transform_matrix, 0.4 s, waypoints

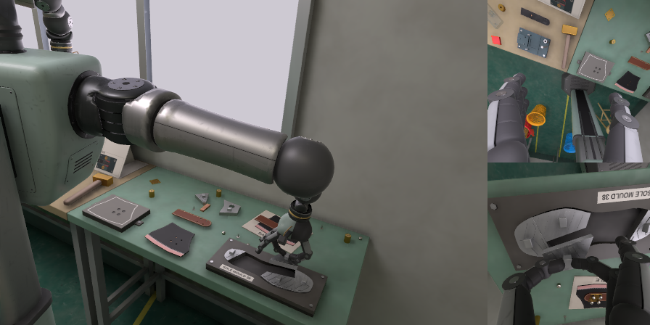R 265 -586 72, 2 9 -100, 29 95 9, 8, tips 0 -15 128, 23 78 145, 0 11 130, -23 89 140. L 446 190 395, 0 0 -100, 0 -100 0, 126, tips 0 76 145, 23 -74 147, 0 -74 147, -23 -74 147. Base. Camera -495 -558 701, 90 14 -42, 19 -98 8
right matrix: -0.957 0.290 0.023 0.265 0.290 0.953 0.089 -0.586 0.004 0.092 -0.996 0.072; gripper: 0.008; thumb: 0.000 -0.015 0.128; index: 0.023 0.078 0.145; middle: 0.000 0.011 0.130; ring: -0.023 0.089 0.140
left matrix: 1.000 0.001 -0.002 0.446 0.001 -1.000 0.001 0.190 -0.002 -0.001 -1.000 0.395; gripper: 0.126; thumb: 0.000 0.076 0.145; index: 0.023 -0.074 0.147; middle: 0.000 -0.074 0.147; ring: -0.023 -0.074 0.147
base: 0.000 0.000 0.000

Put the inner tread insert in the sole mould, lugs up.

right matrix: -0.958 0.287 0.022 0.262 0.288 0.953 0.089 -0.583 0.004 0.092 -0.996 0.053; gripper: 0.000; thumb: 0.000 0.000 0.119; middle: 0.000 -0.013 0.113; ring: -0.023 0.090 0.140
